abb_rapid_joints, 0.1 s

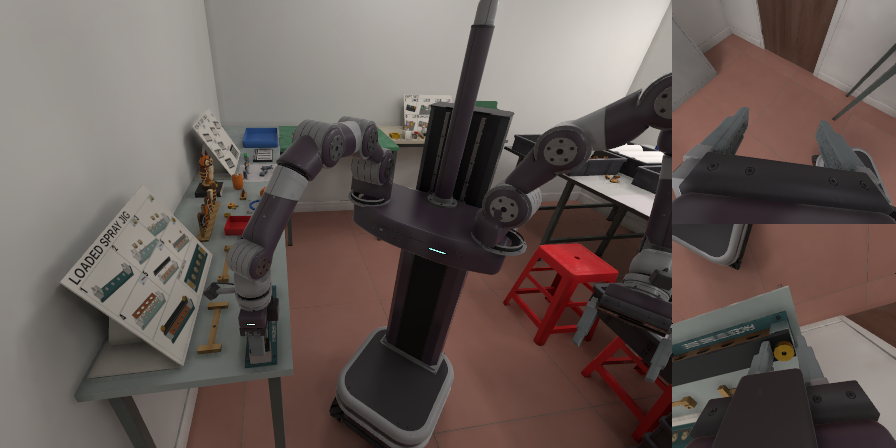R joints -3 49 22 64 0 45 -125, 559 -159 67, 0 0 -100, 78 62 0, 36. L joints 83 22 14 131 76 50 7, 261 435 182, 73 -13 -67, -29 -95 -13, 94. Torso joints 708. Base. Camera 860 229 650, -72 -48 -51, -58 82 4
T_ROB_R: MoveAbsJ [-3.3,48.8,21.5,64.3,0.3,45.3,-125.5], vmax, fine, tool0;
T_ROB_R: g_MoveTo 35.6;
T_ROB_L: MoveAbsJ [82.5,21.6,14.2,130.9,76.2,50.1,7.0], vmax, fine, tool0;
T_ROB_L: g_MoveTo 94.0;
Set_torso [707.5];
Set_base [0.0,0.0,0.0];

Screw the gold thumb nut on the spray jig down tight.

T_ROB_R: MoveAbsJ [-3.3,48.8,21.5,64.1,0.2,45.5,-151.9], vmax, fine, tool0;
Set_base [0.0,0.1,0.0];
